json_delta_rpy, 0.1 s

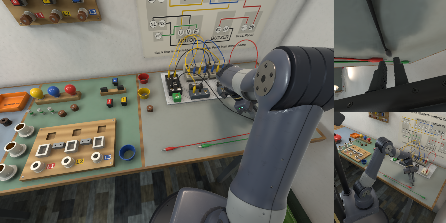R 488 -47 37, -12 -76 -64, 99 -16 0, 16. Base. Head 20 52. Camera 12 179 545, 58 21 -79, 34 -94 0

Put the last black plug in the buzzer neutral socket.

{"arm": {"position": {"x": -0.6, "y": -3.2, "z": -5.8}}}
